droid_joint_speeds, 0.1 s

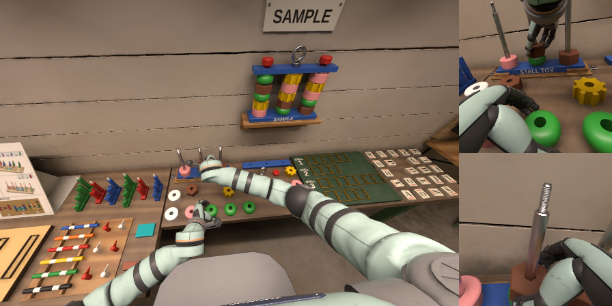R joints 48 10 -59 78 23 -80 139, 535 67 71, 29 49 -82, 87 -50 0, 45, tips 13 10 104, 18 67 106, 4 67 105. L joints 7 24 -57 117 0 -85 134, 340 40 19, 28 -50 -82, -87 -50 0, 61, tips 13 -2 105, 18 -75 105, 3 -76 105. Torso joints 354. Base. Head -6 46. Camera 89 -7 634, 67 -7 -74, -10 -99 0

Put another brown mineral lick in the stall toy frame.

[0.00, 0.01, 0.03, 0.05, 0.03, -0.05, -0.01, 0.42, 0.000, 0.000, 0.000, 0.000, 0.000, 0.000, 0.000, 0.000, 0.000, 0.00, 0.00, 0.00, 0.00, 0.00, 0.00, 0.00, 0.24, 0.000, 0.000, 0.000, 0.000, 0.000, 0.000, 0.000, 0.000, 0.000, 0.000, 0.000, 0.000, 0.00, 0.00, 0.00]
